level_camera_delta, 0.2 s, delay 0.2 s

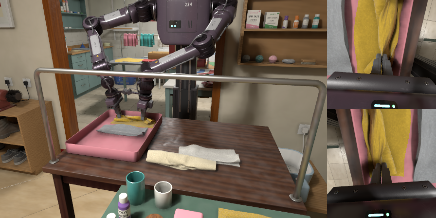R -251 475 1172, 21 97 12, -23 17 -96, 2. L -114 475 1137, -13 97 20, 23 -17 96, 3. Base. Camera 510, 0 35 94, 100 0 0

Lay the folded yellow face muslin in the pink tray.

R499505498488500503501 L499505498488500503501 B500500500
